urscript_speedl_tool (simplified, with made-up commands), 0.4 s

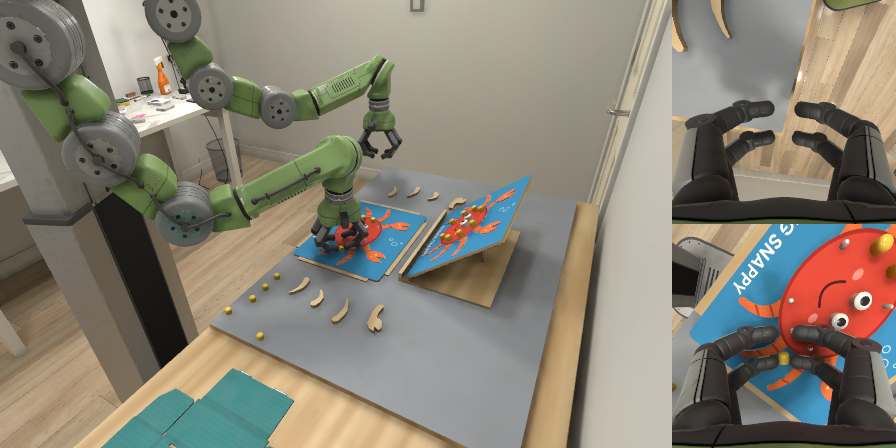R -26 558 805, -5 98 21, 97 -1 25, 14, tips 18 -13 130, 18 17 130, -18 13 130, -18 -14 130. L 104 506 1197, 1 100 0, -93 1 37, 19, tips 18 17 131, 18 -17 131, -18 -17 130, -18 17 130. Base. Camera 580, -3 53 85, 100 6 0

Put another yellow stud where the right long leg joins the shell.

right: speedl(in_tool([0.000, 0.000, 0.000, 0.00, 0.00, 0.00]), a=5)
right: rq_move(237)
right: set_thumb([0.000, 0.007, 0.000])
right: set_index([0.000, 0.000, 0.000])
right: set_middle([0.000, 0.004, 0.001])
right: set_ring([0.000, -0.002, 0.003])
left: speedl(in_tool([0.000, 0.000, 0.000, 0.00, 0.00, 0.00]), a=5)
left: rq_move(217)
left: set_thumb([0.000, 0.000, 0.000])
left: set_index([0.000, 0.000, 0.000])
left: set_middle([0.000, 0.000, 0.000])
left: set_ring([0.000, 0.000, 0.000])
set_base([0.000, 0.000, 0.000])
